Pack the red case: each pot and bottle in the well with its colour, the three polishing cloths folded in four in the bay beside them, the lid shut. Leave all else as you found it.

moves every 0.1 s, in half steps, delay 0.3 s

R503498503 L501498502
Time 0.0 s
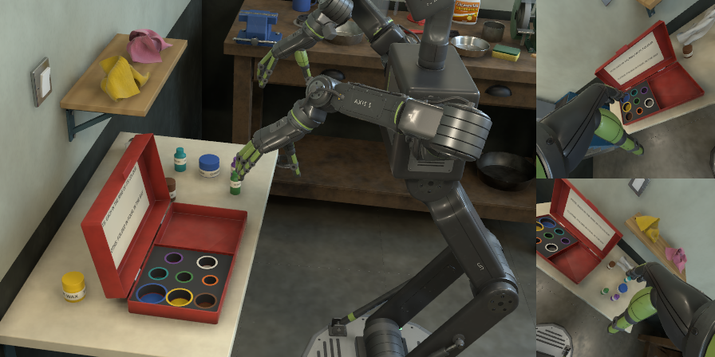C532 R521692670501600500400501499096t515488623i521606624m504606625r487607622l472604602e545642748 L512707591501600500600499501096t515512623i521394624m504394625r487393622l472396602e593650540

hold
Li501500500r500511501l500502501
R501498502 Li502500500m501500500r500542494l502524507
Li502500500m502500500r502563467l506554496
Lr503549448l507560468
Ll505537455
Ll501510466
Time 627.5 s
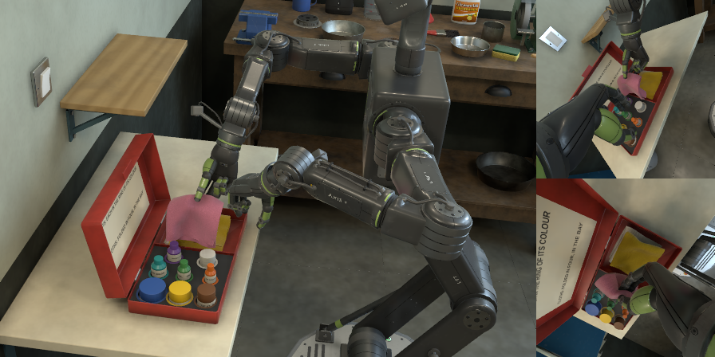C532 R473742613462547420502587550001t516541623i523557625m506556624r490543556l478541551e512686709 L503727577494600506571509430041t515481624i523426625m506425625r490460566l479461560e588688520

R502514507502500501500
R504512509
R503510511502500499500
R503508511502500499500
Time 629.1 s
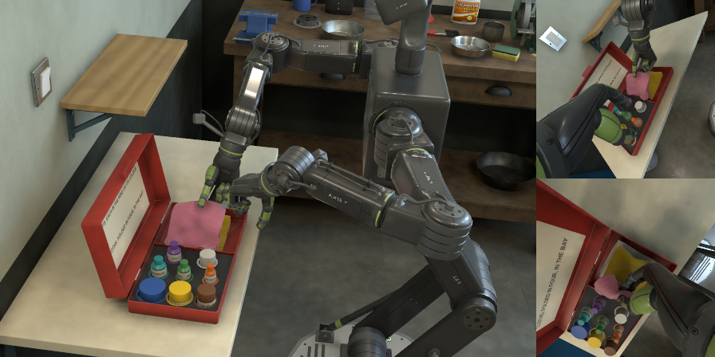C532 R474752622463555425503581558001t516541623i523557625m506556624r490543556l478541551e512689712 L503727577494600506571509430041t515481624i523426625m506425625r490460566l479461560e588688520

hold
R503498503
hold
hold
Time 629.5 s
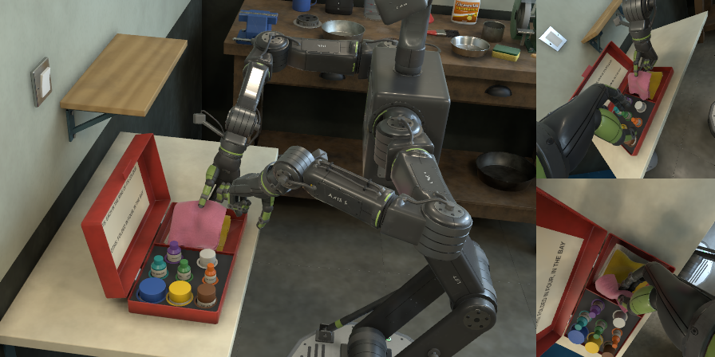C532 R474753624463557426503580560001t516541623i523557625m506556624r490543556l478541551e512689713 L503727577494600506571509430041t515481624i523426625m506425625r490460566l479461560e588688520

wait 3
R503500505502500501500
R504502509504500501500
R503504511506500500500
R503506513506500500500
R503506513508500500500
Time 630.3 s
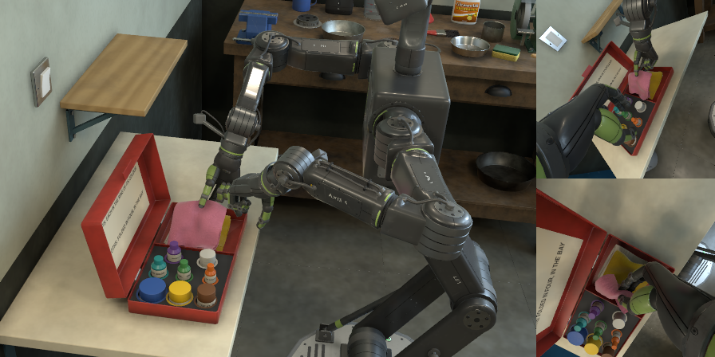C532 R474753624463557427503579561001t516541623i523557625m506556624r490543556l478541551e512688713 L503727577494600506571509430041t515481624i523426625m506425625r490460566l479461560e588688520

R505508514508500500500
R505508514508500500500
R505508514508500500500
R505506514508500500500
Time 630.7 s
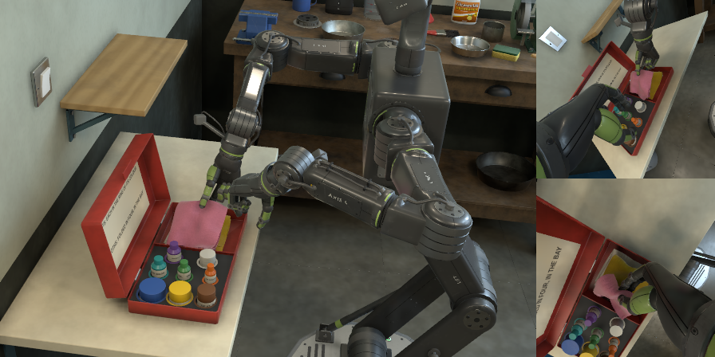C532 R475755627463561430503576565001t516541623i523557625m506556624r490543556l478541551e512688713 L503727577494600506571509430041t515481624i523426625m506425625r490460566l479461560e588688520

R503508511508500500500
R503508511509500498500
R503508511511500499500
R503508511510500501500
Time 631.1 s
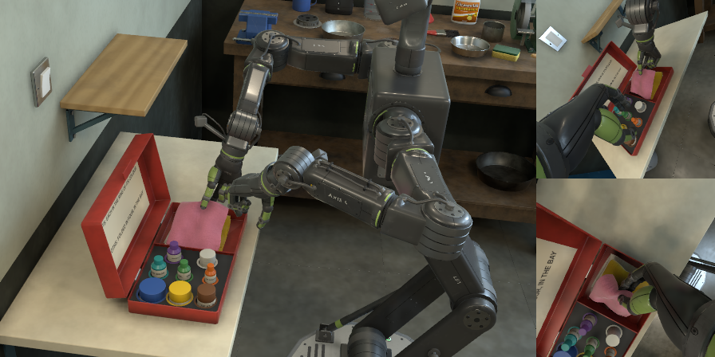C532 R475757630463565434503572569001t516541623i523557625m506557624r490543556l478541551e512688712 L503727577494600506571509430041t515481624i523426625m506425625r490460566l479461560e588688520

R503508511508500500500
R503508511508500500500
R504508509508500500500
R502508509506500500500
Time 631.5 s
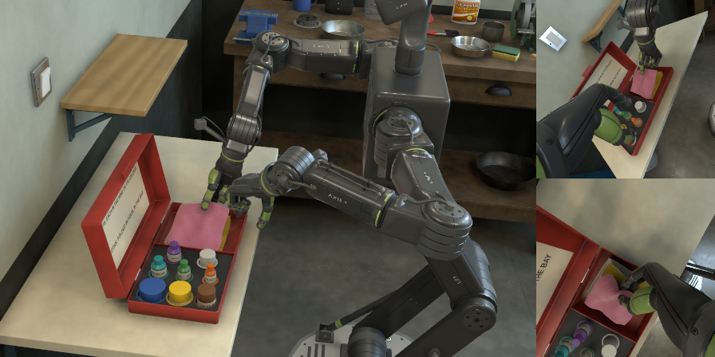C532 R475760632463570439503567574001t516541623i523557625m506557624r490543556l478541551e511688710 L503727577494600506571509430041t515481624i523426625m506425625r490460566l479461560e588688520

R502506509506500500500e499516496
R504506507506500500500e499522496
R504506507506502500500e501518496
R503504505e501518498
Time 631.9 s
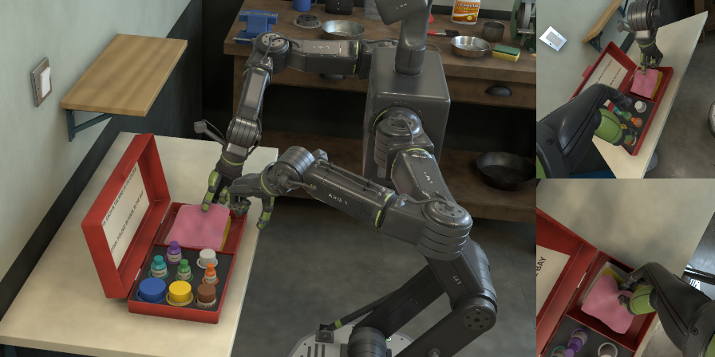C532 R475762633464573442503563578001t516541623i523557625m506557624r490543556l478541551e511688709 L503727577494600506571509430041t515481624i523426625m506425625r490460566l479461560e588688520

R501502502502500501500e501518498
R503504503502500501500e501518498
Re501510498
hold
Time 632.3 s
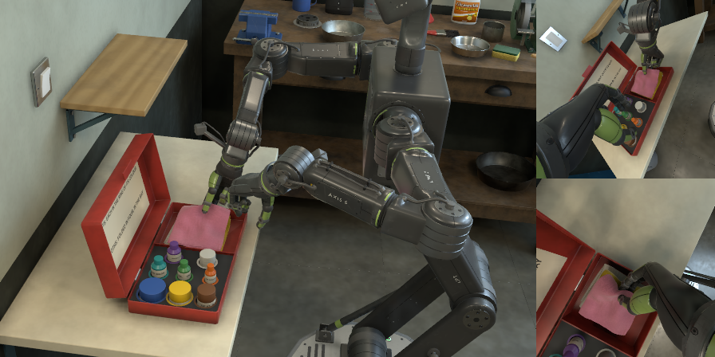C532 R476764635464576446504560580001t516541623i523557625m506557624r490543556l478541551e511692709 L503727577494600506571509430041t515481624i523426625m506425625r490460566l479461560e588688520

hold
R501498502t500511496i499493498m499495498
Rt500509497i499494498
R502496501t500508497i499495498m500496498
Rt499503499i500498499m500499499r500499502l500499501e501508498
R502496499t499494501i501503500m500504501r500498507l501498506
R502496499t499492501i501504500m500505501r500498509l501498505
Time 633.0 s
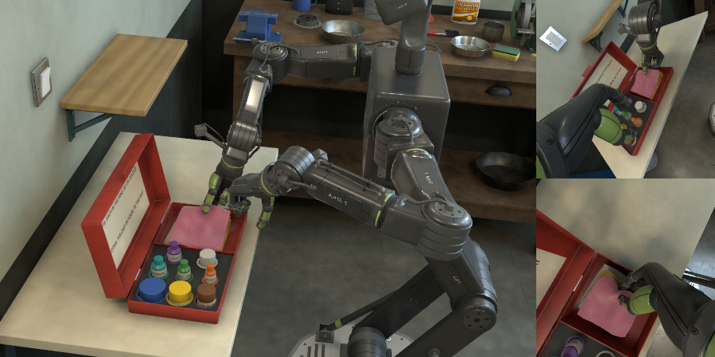C532 R476764635463576446504559581001t516541623i523557625m506556624r490543556l478541551e512694709 L503727577494600506571509430041t515481624i523426625m506425625r490460566l479461560e588688520

R501494496t499489501i500507501m500507501
R501494496t500494500i500505500m500504500r500499503l500500502e501512496
R503494497t500495500i500504500m500504500r500500502e501518496
R502496499r500500501l500500502e501516496
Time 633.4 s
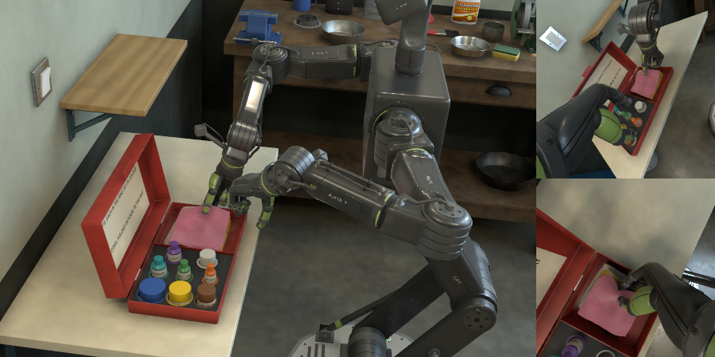C532 R476764634463576446504559581009t515536624i524559625m506560625r490540562l479539556e512695709 L503727577494600506571509430041t515481624i523426625m506425625r490460566l479461560e588688520

R502496499t500496500i500504500m500504500e502518494
R503496497l501500502e502516494
R503496497500500500500t500497500i500503500m500503500e502512494
R501496498502500501500e502514492
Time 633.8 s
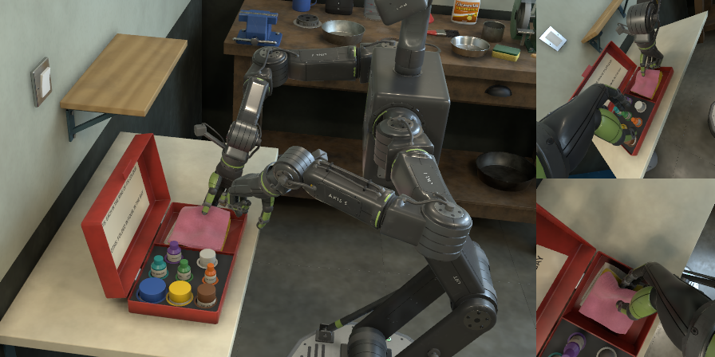C532 R476763633463576446504559581022t515529624i524565625m506565625r490540566l478539558e512698709 L503727577494600506571509430041t515481624i523426625m506425625r490460566l479461560e588689520

R502494501t500498500i500502500m500502500e502512494
R504496501504500499500e502512492
R503496503506500500500t500498500e502514486
R503496505508500500500i500501500m500501500e502510486
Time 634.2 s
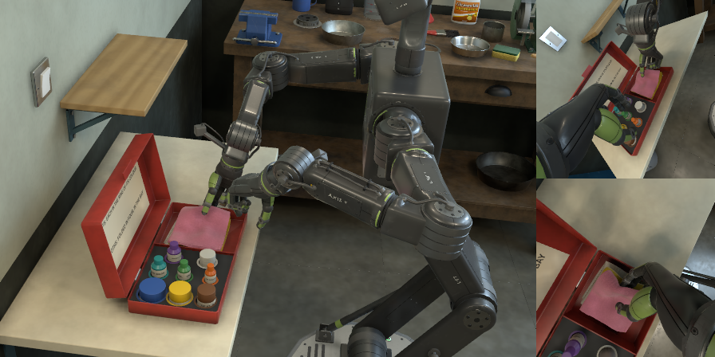C532 R476763632463576447504559581029t515525624i524569625m506569625r490540566l479539560e512701708 L503726577494600506571509430041t515481624i523426625m506425625r490460566l479461560e588688520

R502498507508500500500t500498500i500501500e501508488
R502496507508500500500m500501500
R504496507508500500500i500501500
R504496509508500500500
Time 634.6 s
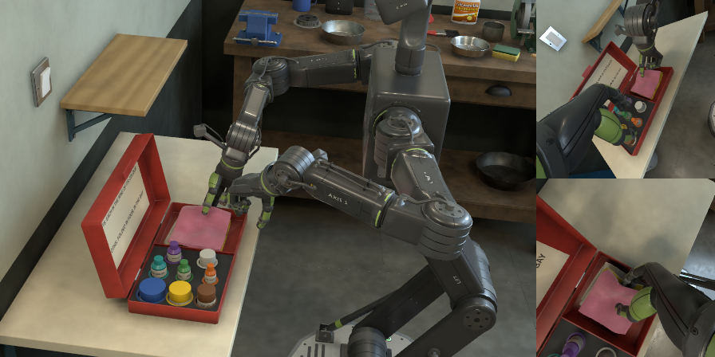C532 R476762633464579450504555583032t515523624i524570625m506570625r490540566l479539560e513703706 L503727577494600506571509430041t515481624i523426625m506425625r490460566l479461560e588688520

R504496509508500500500m500501500
R503496511508500500500
R503496511506500500500
R505496514506500500500
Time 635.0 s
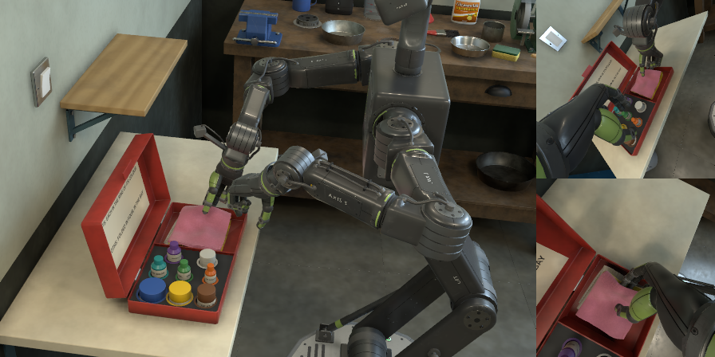C532 R476762634464582455504550587034t515522624i524571625m506571625r490540566l479539560e512703705 L503727577494600506571509430041t515481624i523426625m506425625r490460566l479461560e588688520

R504494516506500500500t500499500i500501500
R504492516506500500500
R504490516506500500500t500498500i500501500m500501500
R506486516
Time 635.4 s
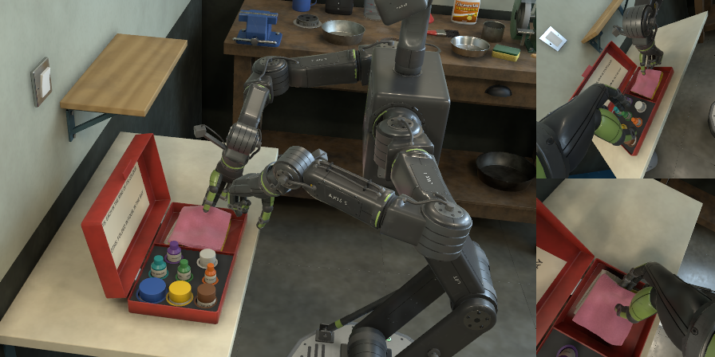C532 R476762636464584459504545589035t515522624i524572625m506572625r490540566l479539560e512702704 L503727577494600506571509430041t515481624i523426625m506425625r490460566l479461560e588688520

R507482519504500501500i500501500m500501500
R507478521m500501500
R508474523502500499500t501499500i500501500m500501500
R508472523502500499500
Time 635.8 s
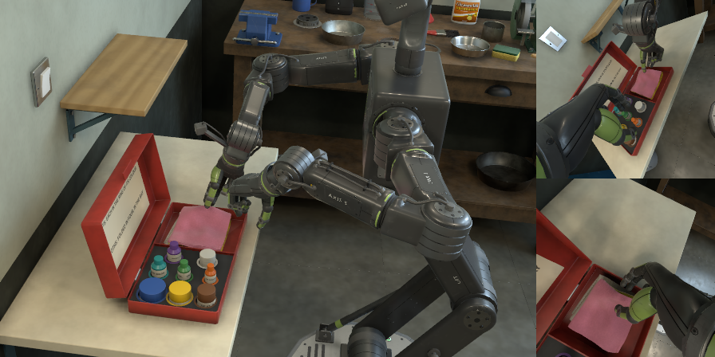C532 R477761639464586463504541591037t514521624i524573625m506573625r490540566l479539560e512700706 L503727577494600506571509430041t515481624i523426625m506425625r490460566l479461560e588688520

R507474521
R507478519502502501500
R507482514
R505486512502500501500
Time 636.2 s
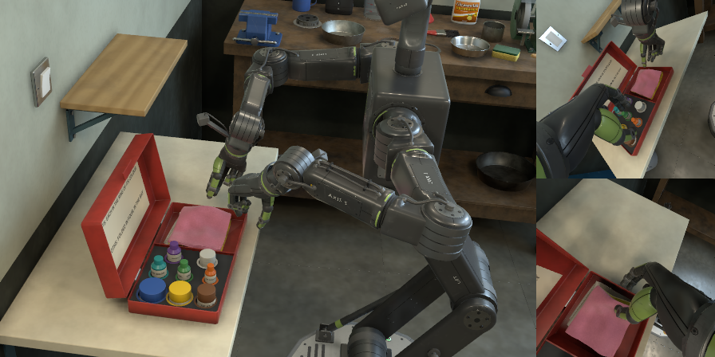C532 R478755644465587465504539592039t515520624i524574625m506574625r490540566l479539560e512697709 L503727577494600506571509430041t515481624i523426625m506425625r490460566l479461560e588688520

hold
hold
R501498502
hold
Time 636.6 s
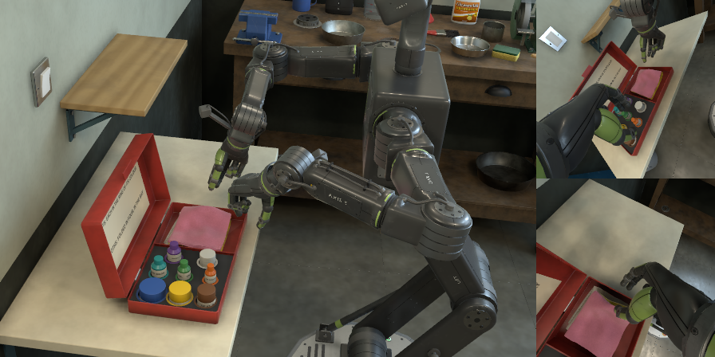C532 R479752647464587466504538592039t515520624i524574625m506574625r490540566l479539560e512695712 L503727577494600506571509430041t515481624i523426625m506425625r490460566l479461560e588688520

hold
R501498498501500498500t500498500i500502500m500502500
R500498492t500497500i500503500m500503500
R498498483503500495500
R498498479506500493500t500497500i500503500m500503500
R497500472506498491500
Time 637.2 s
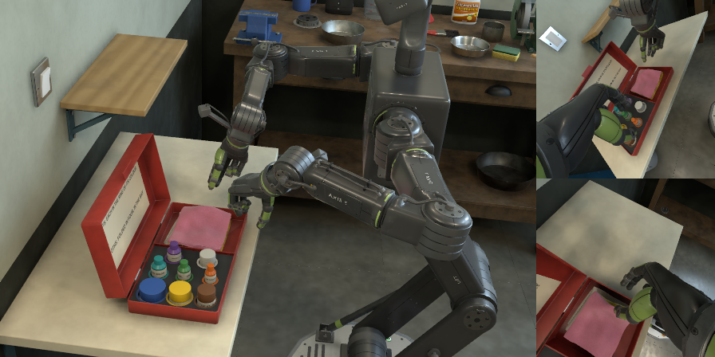C532 R479752647465587466504537593040t515519624i524574625m506575625r490540566l479539560e512695712 L503727577494600506571509430041t515481624i523426625m506425625r490460566l479461560e588688520

R496500468506498491500t500498500i500502500m500502500
R494500467507500489500
R494500469506500491500
R495504474504500493500
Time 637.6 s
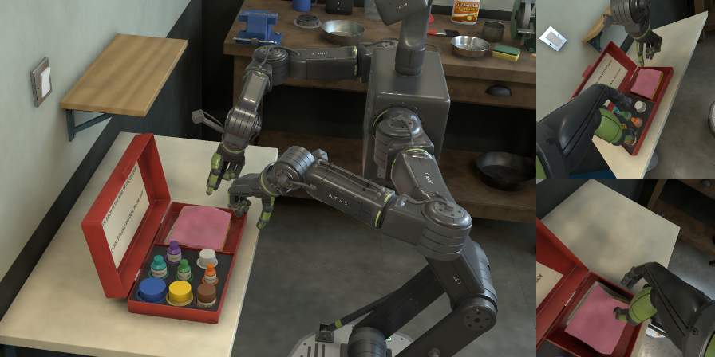C532 R478752642470591470506533594048t515516624i524578625m506579625r490540566l479539560e512695705 L503727577494600506571509430041t515481624i523426625m506425625r490460566l479461560e588688520

R496508476503500495500
R496512482
R499512487501498498500
R501514490
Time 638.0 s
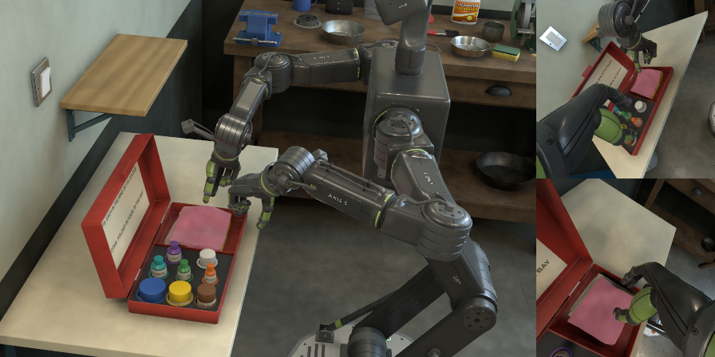C532 R476753635476594474508529595049t515515624i524579625m506579625r490540566l479539560e513695694 L503727577494600506571509430041t515481624i523426625m506425625r490460566l479461560e588688520

R500516492500500500500
R500518494
R501518496
R502516501
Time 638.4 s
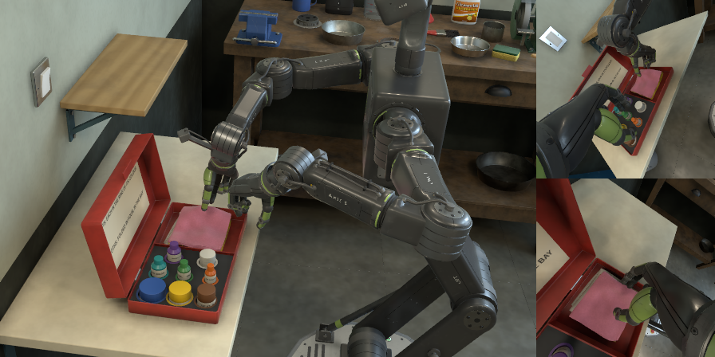C532 R476756632478594475508528596049t515515624i524579625m506579625r490540566l479539560e514696688 L503727577494600506571509430041t515481624i523426625m506425625r490460566l479461560e587688520

R501516502
R501516502
R502516501
R502516501
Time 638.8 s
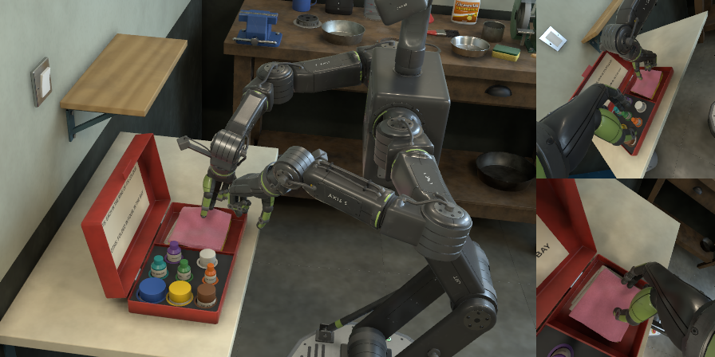C532 R476760631478594475508528596049t515515624i524579625m506579625r490540566l479539560e515698686 L503727577494600506571509430041t515481624i523426625m506425625r490460566l479461560e587688520

R504516501
R504514501
R501508502
R501504502
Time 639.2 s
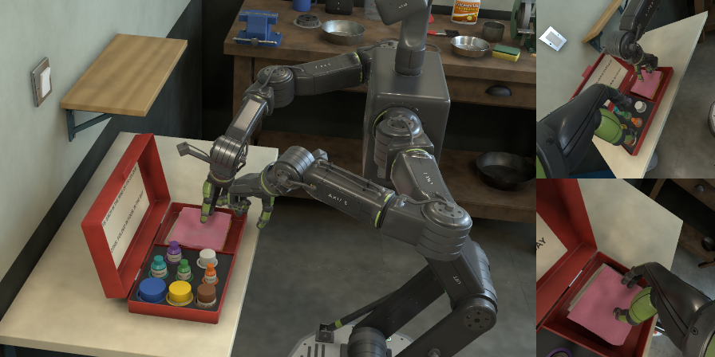C532 R475764631478594475508528596049t515515624i524579625m506579625r490540566l479539560e515701686 L503727577494600506571509430041t515481624i523426625m506425625r490460566l479461560e587688520

hold
hold
R504492501
R503486503
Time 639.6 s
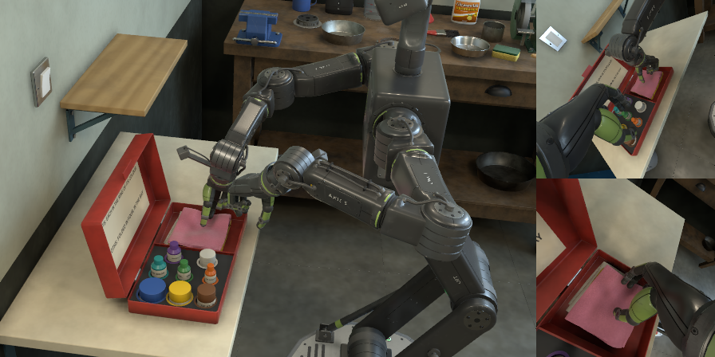C532 R475767631478594475508528596049t515515624i524579625m506579625r490540566l479539560e515702685 L503727577494600506571509430041t515481624i523426625m506425625r490460566l479461560e587688520

R501482502
R501478502
R501474502
R501472502
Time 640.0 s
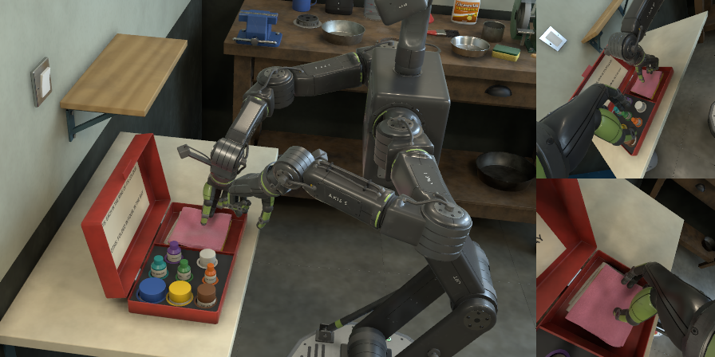C532 R476765631478594475508528596049t515515624i524579625m506579625r490540566l479539560e515701686 L503727577494600506571509430041t515481624i523426625m506425625r490460566l479461560e587688520

R503474503
R505474505499500502500
R506472510
R507472519497500503500
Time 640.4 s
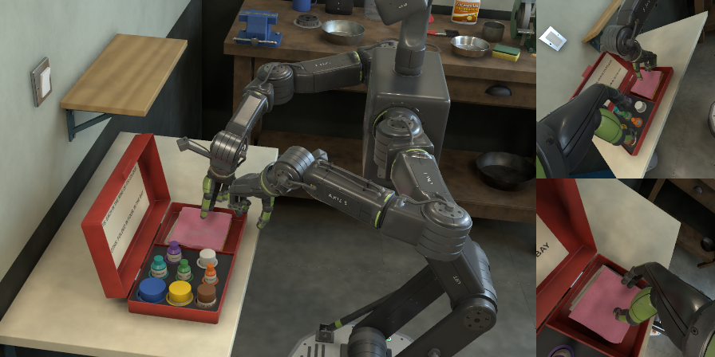C532 R475760631478594475508528596049t515515624i524579625m506579625r490540566l479539560e515699686 L503727577494600506571509430041t515481624i523426625m506425625r490460566l479461560e587688520

R510470523495500505500
R513470530495500505500
R514472531495500505500
R513474528495500505500
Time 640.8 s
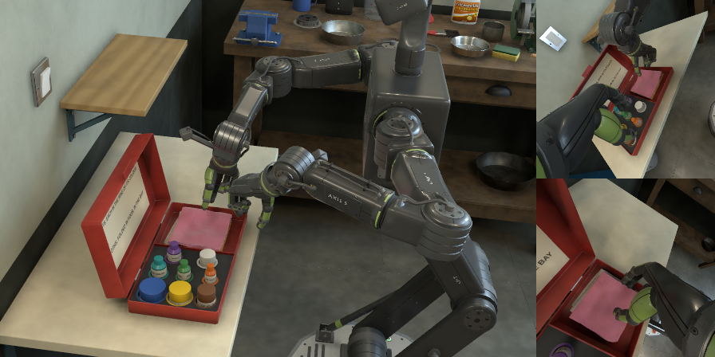C532 R476755633476593473507529595049t515515624i524579625m506579625r490540566l479539560e514696690 L503727577494600506571509430041t515481624i523426625m506425625r490460566l479461560e587688520

R512476526497500505500
R509482519497502503500
R507488512
R502494507499500502500
